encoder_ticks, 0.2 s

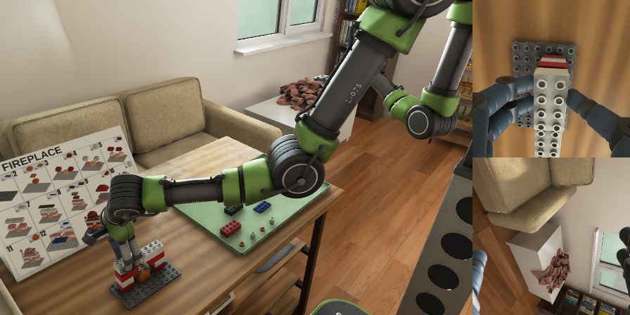R joints 25 -5 115 0 -89 -13, 538 -409 270, 83 -23 -50, 51 -4 86, 126, tips 0 -75 146, 12 74 147, -12 74 147. L joints 48 16 68 31 -61 121, 463 577 91, -5 1 -100, 100 -3 -5, 25, tips 0 21 144, 12 -22 146, -12 -21 146. Torso joints 747. Base. Camera -146 858 751, 58 -64 -50, -72 -69 4
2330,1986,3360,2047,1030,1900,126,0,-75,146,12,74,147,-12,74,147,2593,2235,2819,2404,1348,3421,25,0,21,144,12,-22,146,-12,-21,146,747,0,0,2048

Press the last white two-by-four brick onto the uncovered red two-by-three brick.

2330,1986,3360,2047,1030,1900,126,0,-75,146,12,74,147,-12,74,147,2593,2236,2812,2406,1354,3417,11,0,-1,135,12,-3,139,-12,-1,138,747,0,0,2048
